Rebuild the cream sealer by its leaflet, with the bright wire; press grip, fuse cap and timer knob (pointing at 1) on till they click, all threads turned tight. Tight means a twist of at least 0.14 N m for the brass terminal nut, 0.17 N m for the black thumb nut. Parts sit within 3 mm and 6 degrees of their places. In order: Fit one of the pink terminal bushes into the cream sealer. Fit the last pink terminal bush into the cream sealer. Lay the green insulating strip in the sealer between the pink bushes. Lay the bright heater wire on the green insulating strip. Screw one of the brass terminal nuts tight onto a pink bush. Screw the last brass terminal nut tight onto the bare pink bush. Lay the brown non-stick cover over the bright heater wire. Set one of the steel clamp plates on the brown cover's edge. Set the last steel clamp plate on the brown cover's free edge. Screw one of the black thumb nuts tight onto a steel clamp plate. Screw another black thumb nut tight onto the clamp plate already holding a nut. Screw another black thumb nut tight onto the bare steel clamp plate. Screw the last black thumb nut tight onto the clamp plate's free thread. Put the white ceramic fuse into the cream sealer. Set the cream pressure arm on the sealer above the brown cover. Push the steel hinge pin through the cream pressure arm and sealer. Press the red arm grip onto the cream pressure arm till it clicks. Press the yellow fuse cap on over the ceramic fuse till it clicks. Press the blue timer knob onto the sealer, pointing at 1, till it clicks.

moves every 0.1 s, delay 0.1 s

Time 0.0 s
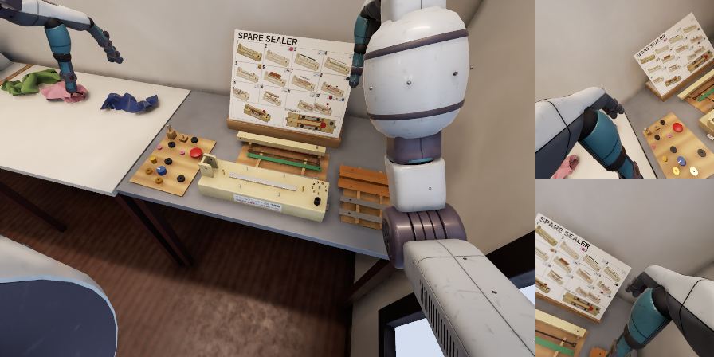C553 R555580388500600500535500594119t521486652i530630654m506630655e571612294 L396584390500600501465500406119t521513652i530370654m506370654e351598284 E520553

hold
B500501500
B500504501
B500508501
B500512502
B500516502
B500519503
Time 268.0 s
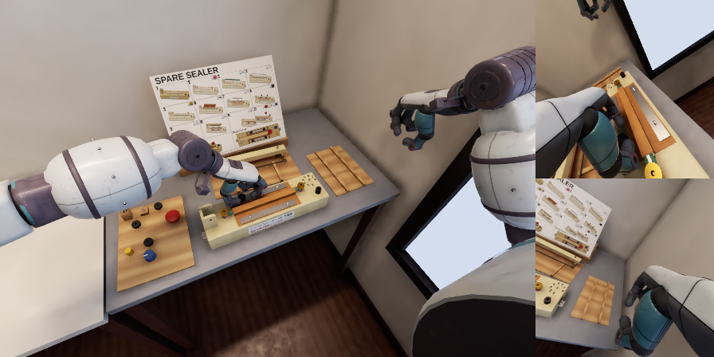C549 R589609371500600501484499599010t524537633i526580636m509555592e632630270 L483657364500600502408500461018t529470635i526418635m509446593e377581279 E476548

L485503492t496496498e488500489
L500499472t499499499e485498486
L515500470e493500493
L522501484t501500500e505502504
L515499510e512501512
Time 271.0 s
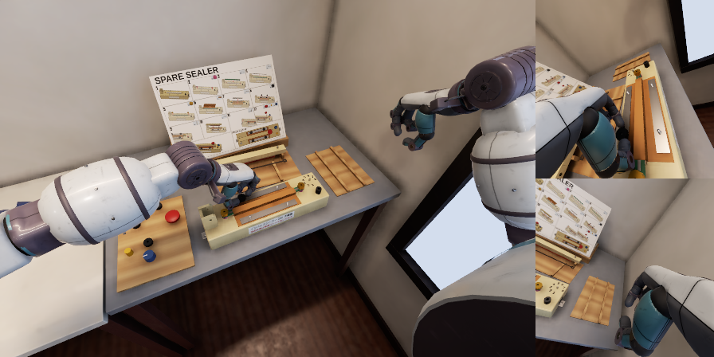C549 R589609371500600501484499599010t524537633i526580636m509555592e633630270 L482657362501600502432502427013t523465633i526418635m509446593e375593271 E476548

L500501500500500500500
hold
hold
L500500500t501497500i501504500
L499500501t501496500i501505500
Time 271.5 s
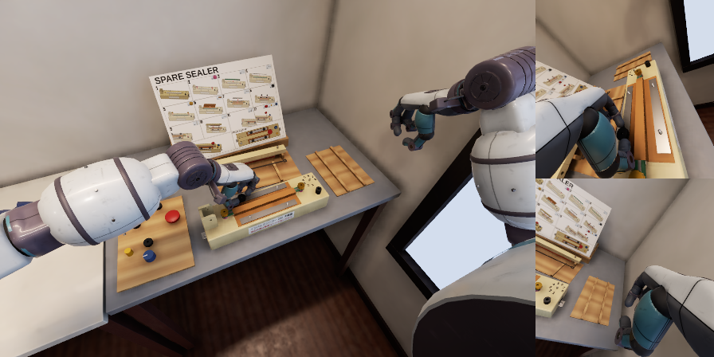C549 R589609371500600501484499599010t524537633i526580636m509555592e633630270 L481657362501600502432502427013t524466633i526418635m509446593e375593270 E476548

Li501505500
Lt500502500i500501500
Lt501491496i502510495m500500498
Lt502481491i503518490m500501496
L500501500499503500500t503474487i505524486
L500500500500508500500m500500496
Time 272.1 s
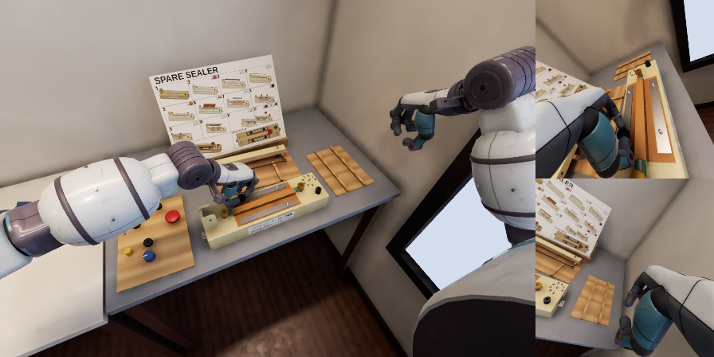C549 R589610371500600501484499599010t524537633i526580636m509555592e633630270 L481657362500600502432502427007t524462633i526423635m509446590e375593270 E476548

L500500501500513500500t503474487i505524486m500500496
L500500501500514500500t502476488i505523487m500500496
L501500500499514500500t501480491i504520490m500500496
L501500500499514500500t500479490i504522488m500500496
L501500500500515500500t500476488i505524486m500500496
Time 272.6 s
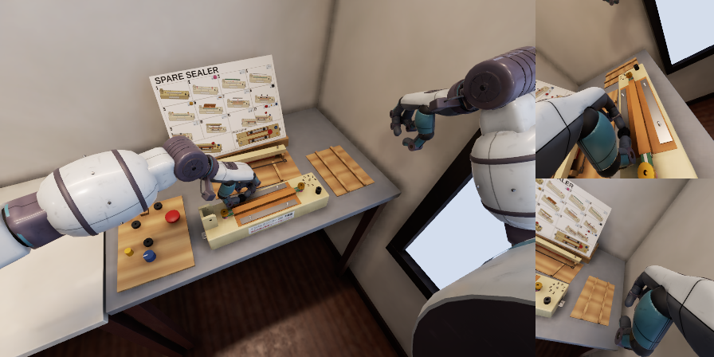C549 R589610371500600501484499599010t524537633i526580636m509555592e633630270 L481657362501600502418501443007t527461633i527423636m509446584e375590272 E476548

L502501500500515500500t500475486i503525484m500500497
L502501499500512500500t500474486i502526484m500499497
L501501500500509500500t501474486e503497505
L501501500500506500500m500498498
L501501500499505500500
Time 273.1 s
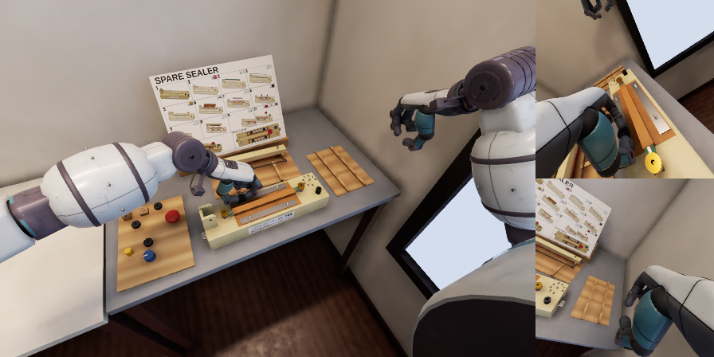C549 R589610371500600501484499599010t524537633i526580636m509555592e633630270 L482657362501600502408502460007t527461633i527423636m509445579e377589275 E476548

L501501500499505500500
L501501500500505500500
L501501500500505500500
L501501499500505500500
L502501500500506500500
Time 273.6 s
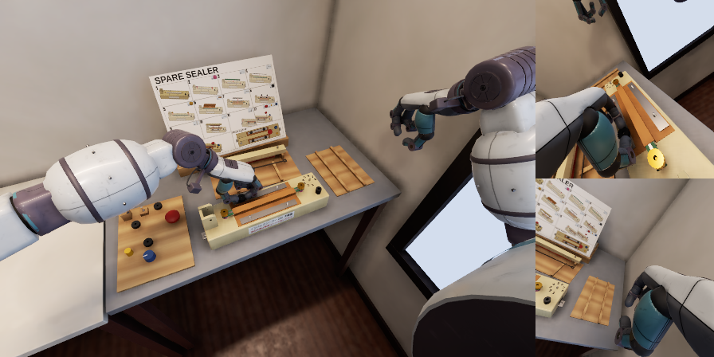C549 R589609371500600501484499599010t524537633i526580636m509555592e633630270 L482657362501600501406501467008t527462633i527423636m509444578e378588276 E476548

L502501500500506500500
L501501499500505500500
L501501499500505500500
L502501499500508499500
L502501499500511499500
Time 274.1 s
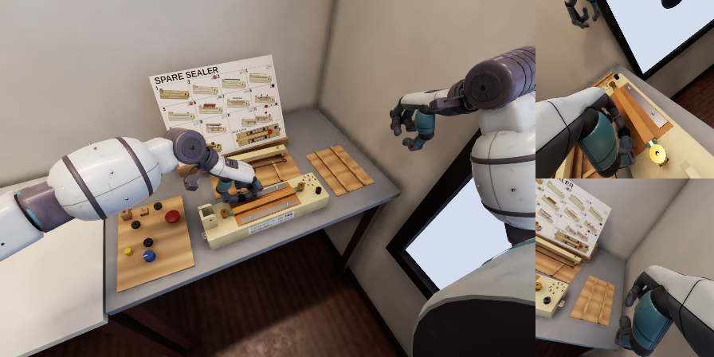C549 R589610371500600501484499599010t524537633i526580636m509555592e633630270 L482657362501600501403501474008t527462633i526423636m509444578e379589277 E476548

L502501499500511500500
L502501499500509500500
L502500499500507500500t499474486i506527483
L502500499500506500500e503498504
L502501499500505500500
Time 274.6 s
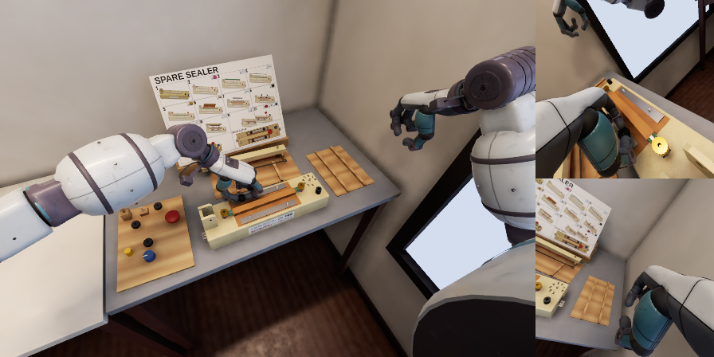C549 R589610371500600501484499599010t524537633i526580636m509555592e633630270 L482657362501600501401501490008t527462633i526423636m509444578e382590279 E476548

L502501499500505500500
L501501499500505500500
L501501499500506500500
L502501499500506499500
L500500500500498500500
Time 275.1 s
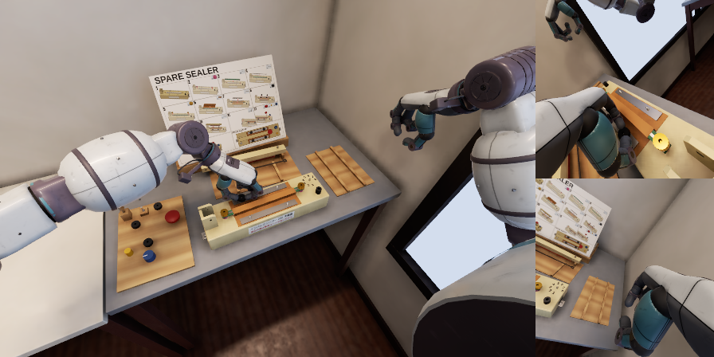C549 R589609371500600501484499599010t524537633i526580636m509555592e633630270 L482657362501600501400501498008t528462633i526423636m509444578e383589280 E476548

hold
hold
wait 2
Lt498485493i503516491
Lt500499499i500502499
Lt500501500i500499500
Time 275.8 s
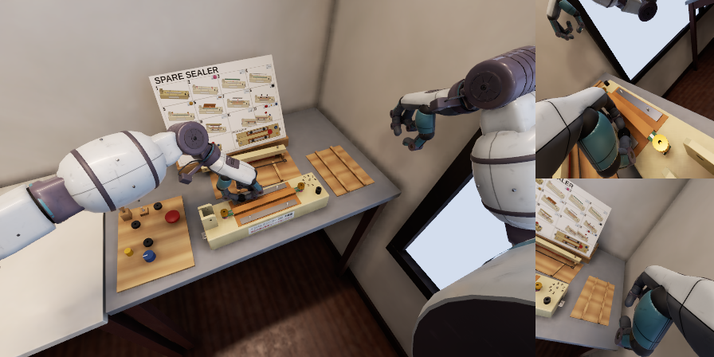C549 R589609371500600501484499599010t524537633i526580636m509555592e633630270 L482657362501600501400501494008t527462634i526423636m509444578e383589280 E476548

Lt500501500
Lt499501500
Li500499500
Lt500505500i500496499
Lt500505500i499496499
Lt500503500m500500502
Lt499499500m500501507
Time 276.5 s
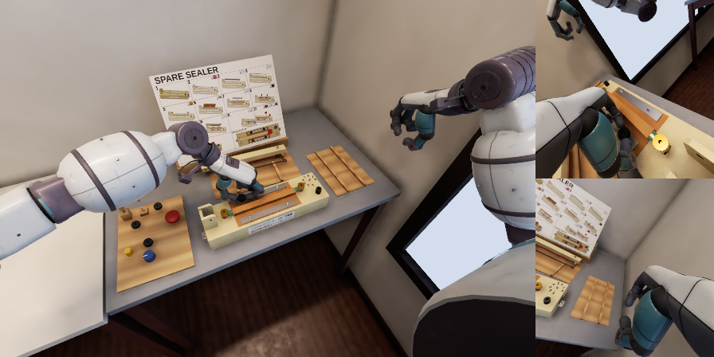C549 R589609371500600501484499599010t524537633i526580636m509555592e633630270 L482657362501600501400501495016t527467634i526418636m509444578e383589280 E476548

L501500500500497500500t498498500m500502509
L501500499501491500500m500502509
L501501498501485500500m500500507
L500501498501482500500m500499505
L500500499500481500500i500501500e489495492
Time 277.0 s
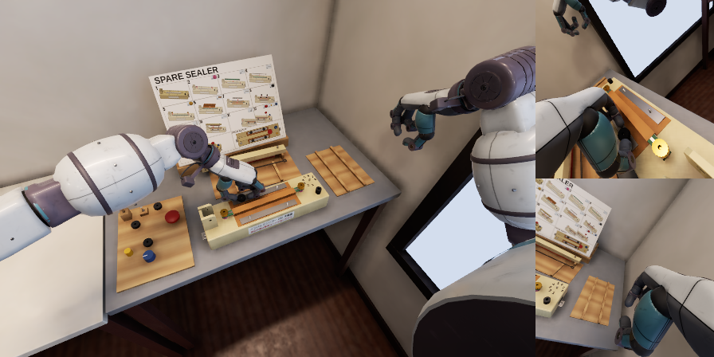C549 R589609371500600501484499599010t524537633i526580636m509555592e633630270 L482657362501600502401501484014t525466634i526417636m509446590e381589278 E476548

L499500500500481500500
L499500500500482500500
L500501499500482499500
L499500500500482499500
L499500500500482500500
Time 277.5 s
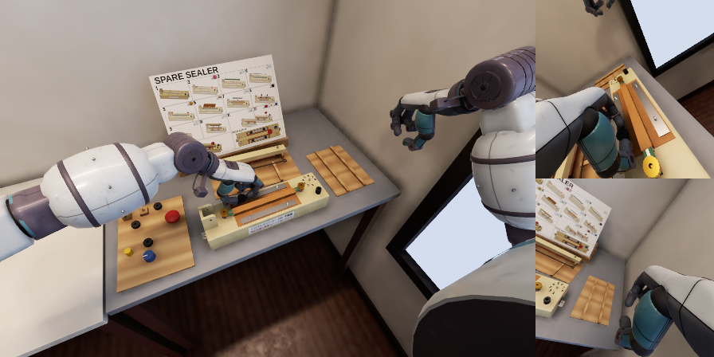C549 R589609371500600501484499599010t524537633i526580636m509555592e633630270 L482657362500600501412501453014t525466634i526418636m509445592e376588274 E476548

L500500500500482500500e496502495
L500500500501482500500m500500501
L500500499501485500500
L499500499500491500500t499500500
L499500500
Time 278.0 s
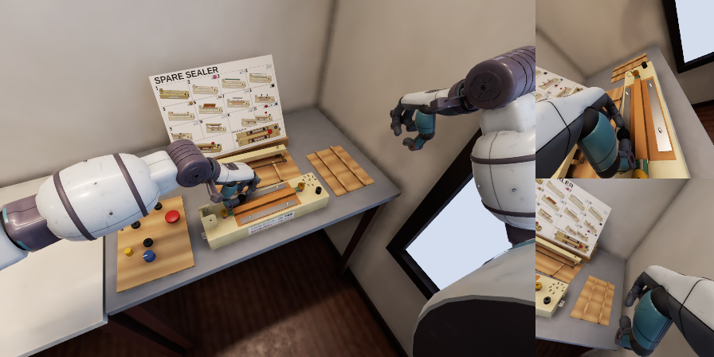C549 R589609371500600501484499599010t524537633i526580636m509555592e633630270 L482657361501600502430502429014t525466634i526418636m509445593e374590271 E476548

hold
hold
Lt500499500i500502500
L499500501t500495500i501505500
Li501505500
Lt500499500i501506500
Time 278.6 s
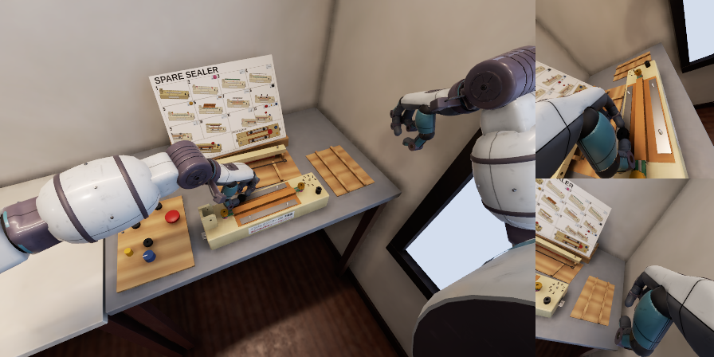C549 R589609371500600501484499599010t524537633i526580636m509555592e633630270 L481657362501600501432502427012t524465634i526420636m509445593e374590271 E476548

L500500500t500497498i500505498m500500499
L500501500500501500500t501487493i502514492m500500496
L500501500500506500500t503477488i505521486
L500500500500511500500t503475487i505523486m500500496
L500499501500513500500t503475488i505524486m500500496
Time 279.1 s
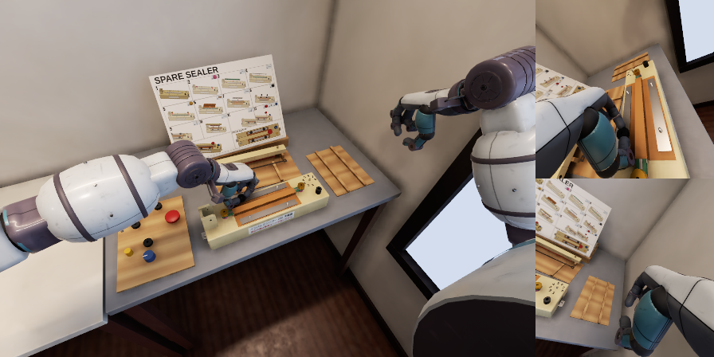C549 R589609371500600501484499599010t524537633i526580636m509555592e633630270 L481657362501600502428502431007t525462632i526424635m509445589e374590271 E476548

L501498501500514500500m500500496
L501498501500514500500m500500496e502491507
L501499501500515500500m500500496
L501499501500515499500
L501499500500514499500m500500496
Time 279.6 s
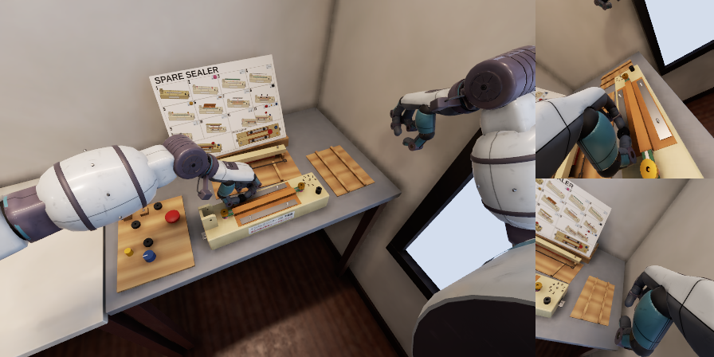C549 R589609371500600501484499599010t524537633i526580636m509555592e633630270 L481657362500600502415501447007t527461633i527424635m509445584e375586274 E476548

L502499500500511500500
L502499500500508500500
L502499500499506500500t498476487i505525485m500499498
L501499499499505500500
L501499500500505500500e502497503
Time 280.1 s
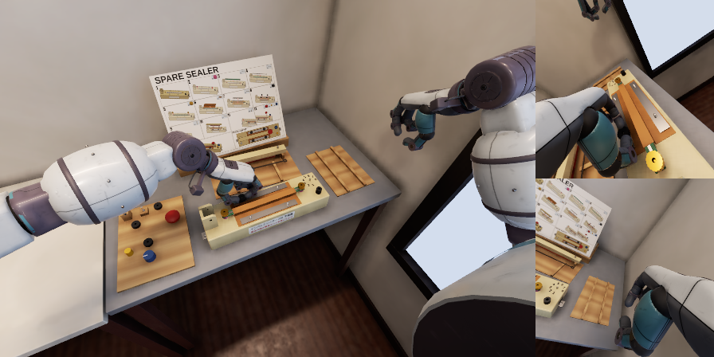C549 R589609371500600501484499599010t524537633i526580636m509555592e633630270 L482657362501600501407502463007t529461633i527424635m509444579e377587276 E476548

L500500500500498500500e499500499
L500500500500497500500
hold
hold
hold
Lt498487494i502514493
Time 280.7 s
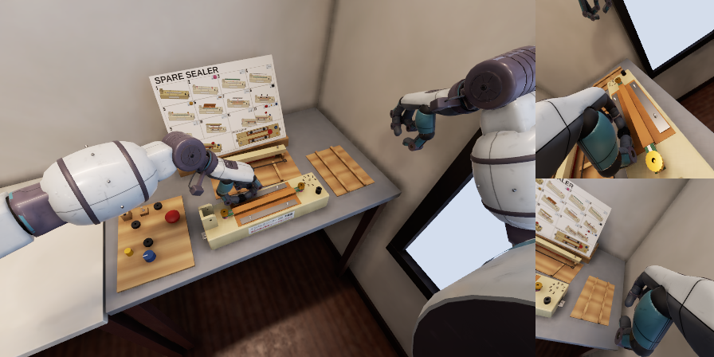C549 R589609371500600501484499599010t524537633i526580636m509555592e633630270 L482657362501600502408502462007t529461633i527424635m509444578e377587276 E476548

Lt500499500i500501500
Lt500501500i501500500
Li500499500
Lt499500499
Lt500500499i500500499
Lt499505501i499496499m500500501
Lt497508500i499491499m500501506
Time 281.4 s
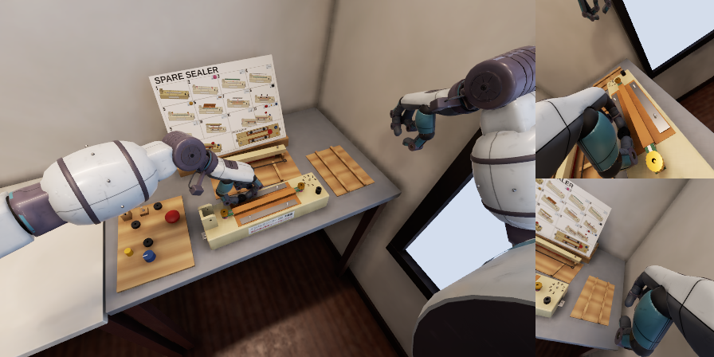C549 R589609371500600501484499599010t524537633i526580636m509555592e633630270 L482657362501600501408502462011t529464633i526422636m509444578e377587276 E476548

Lt496508501m500500507
Lt497502500i500496500m500500507
Lt498498500m500500507
Lm500501506
Li500501500m500501505
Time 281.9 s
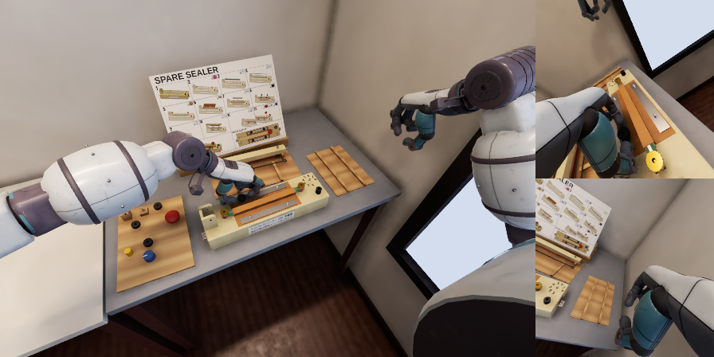C549 R589609371500600501484499599010t524537633i526580636m509555592e633630270 L482657362501600501407502462022t525471633i525413635m509445586e377587276 E476548

hold
hold
L500499500
L500496500
L500490500
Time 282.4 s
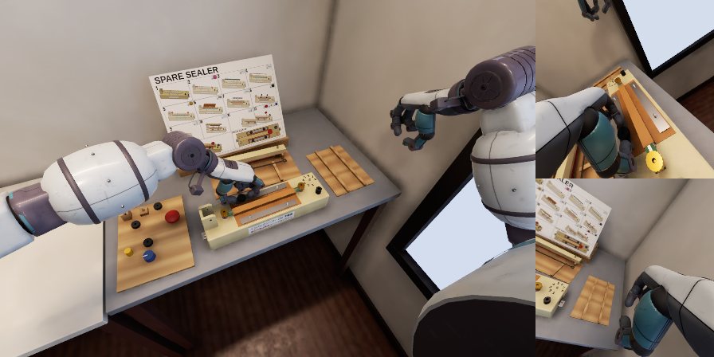C549 R589609371500600501484499599010t524537633i526580636m509555592e633630270 L482657362501600501407502462019t525469633i526414635m509446592e377587276 E476548

L496485499
L489481498
L477484497
L466492495e481492483
L455501493e478495476
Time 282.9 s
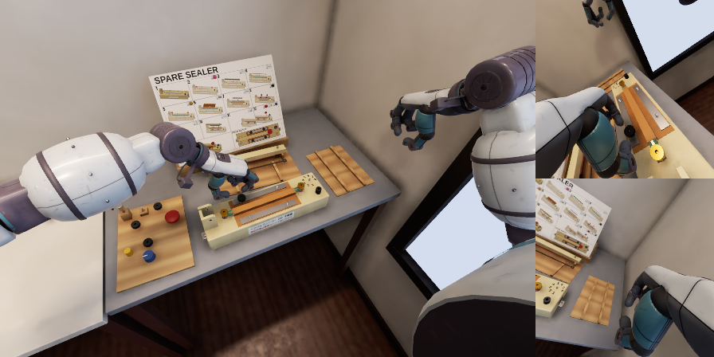C549 R589609371500600501484499599010t524537633i526580636m509555592e632630270 L475650361501600502407502462019t525469633i526414635m509446592e373583273 E476548

L450505492e477497473
L447507492e478499471
L447509492e480500472
L447508493499500501500
L447508492
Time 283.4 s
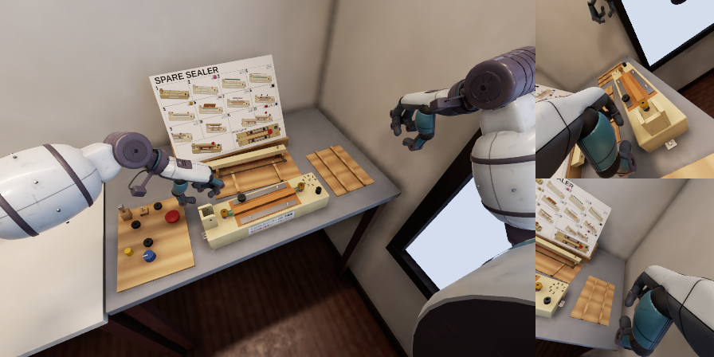C549 R589609371500600501484499599010t524537633i526580636m509555592e633630270 L450653358501600502408502462019t525469633i526414635m509446592e362582260 E476548

L447508492
L447508492e485498475
L448508492499499500500e487497477
L449508492e488497479
L452507493
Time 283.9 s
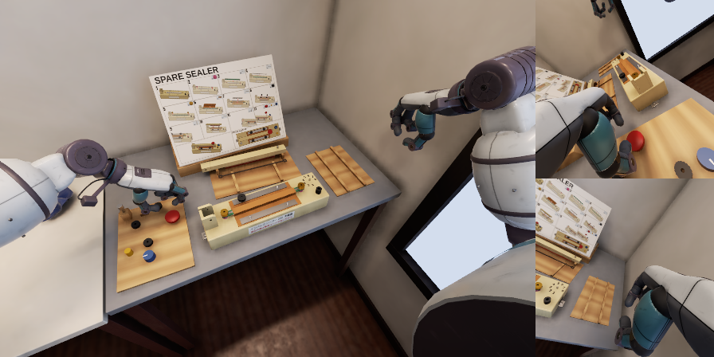C549 R589609371500600501484499599010t524537633i526580636m509555592e633630270 L423657354501600501408501461019t525469633i526414635m509446592e354582247 E476548

L457507493
L463505495
L469504496
L476504496
L482503497e497496496
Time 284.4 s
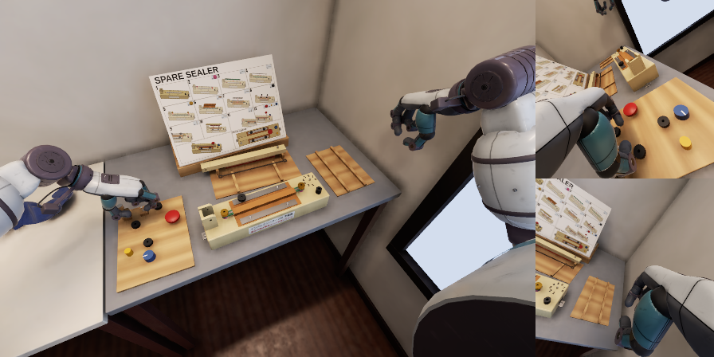C549 R589609371500600501484499599010t524537633i526580636m509555592e633630270 L404659351501600500408501461019t525469633i526414635m509446592e351582239 E476548

L489502498e498495498
L495500500500500501500e499497500
hold
hold
hold
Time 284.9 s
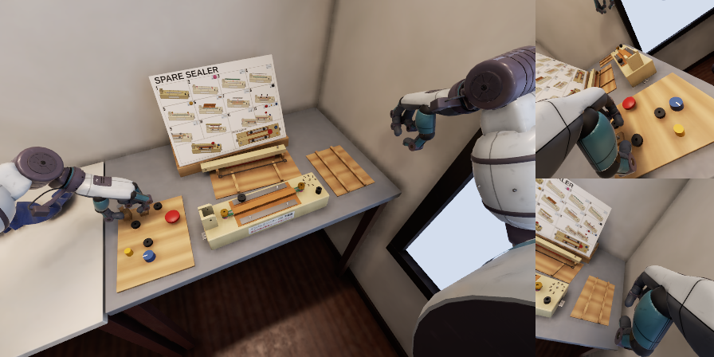C549 R589609371500600501484500599010t524537633i526580636m509555592e633630270 L400660350500600500408500461019t525469633i526414635m509446592e350581238 E476548

hold
hold
L501505496
L501511492
L501517491499499500500
L501518495
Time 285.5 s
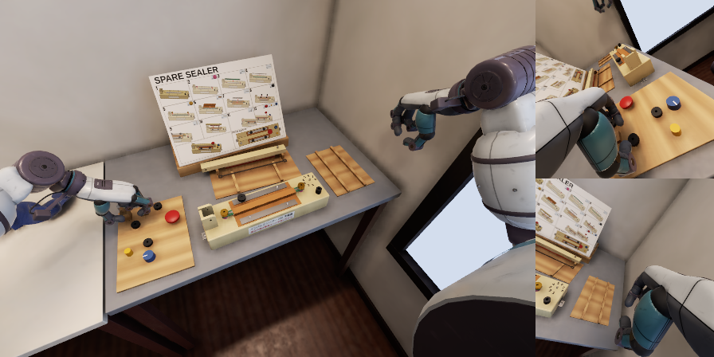C549 R589609371500600501484499599010t524537633i526580636m509555592e633629270 L400662349500600500408500461019t525469633i526414635m509446592e349582237 E476548

L501517498
L501516499
L500512500
L500509500
hold
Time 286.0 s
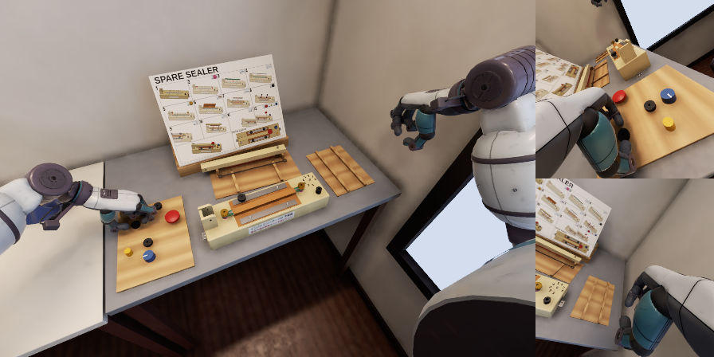C549 R589609371500600501484499599010t524537633i526580636m509555592e633629270 L401670347500600499408500461019t525469633i526414635m509446592e351586236 E476548

hold
hold
L500500500i500501500
Lt499496500i500504500
hold
Lt500496500i501504500
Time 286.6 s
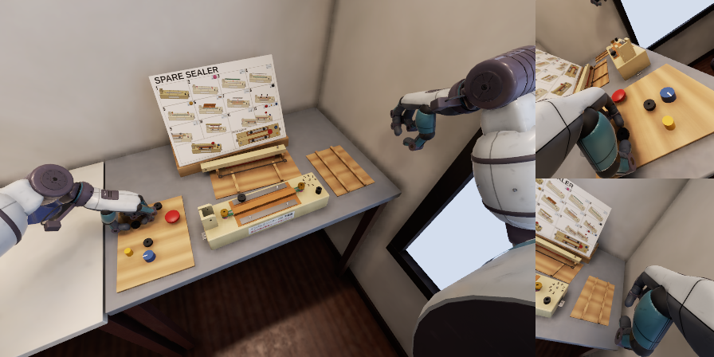C549 R589609371500600501484499599010t524537633i526580636m509555592e633629270 L401671347500600499408500461017t524468633i526416635m509446592e351587236 E476548

Li500504500
Lt500498500i500504500
Lt500498500i500504500
Lt500502500i500500501
Lt500500499i500501499m500500499
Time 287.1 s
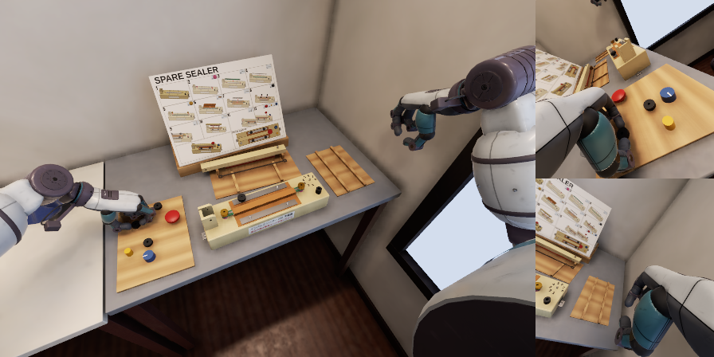C549 R589609371500600501484499599010t524537633i526580636m509555592e633629270 L401671347500600499408500461010t524464633i526422635m509446592e351587236 E476548

Lt501498498i501503498m500501496
L500499500
L500495500t500496499i500503499m500500496
L501490501t500497500i500503500m500500496
L506485503m500500496e498491502
